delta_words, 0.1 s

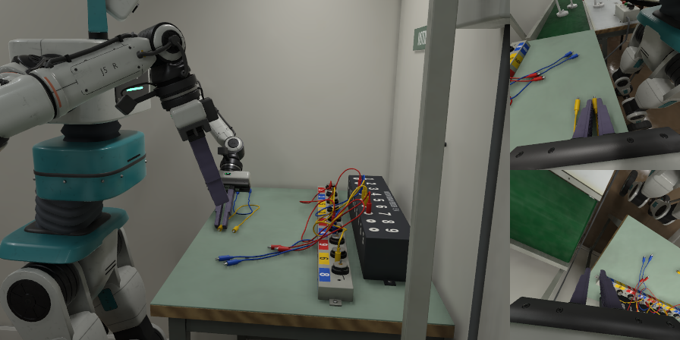R -61 222 779, 33 94 8, -22 0 97, 22. L -94 454 1287, -12 71 -70, -99 0 17, 11. Base. Camera 1251, 0 22 97, 100 -1 0

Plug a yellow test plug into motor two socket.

R right 0 L up 5 tipright 1 close 11 B500500500
